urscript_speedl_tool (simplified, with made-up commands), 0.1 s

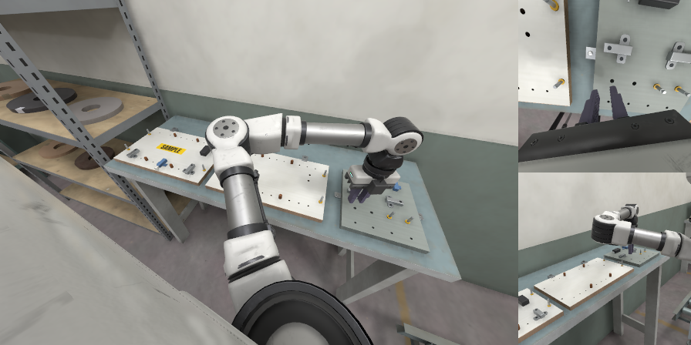R 297 439 317, 0 100 0, 100 0 1, 20. Base. Head 28 46. Camera 493, 0 72 70, 100 0 0

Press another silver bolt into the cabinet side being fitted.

speedl(in_tool([-0.062, 0.218, 0.002, 0.00, 0.00, 0.00]), a=5)
rq_move(208)
set_base([0.000, 0.000, 0.00])
set_head([0.00, 0.00])
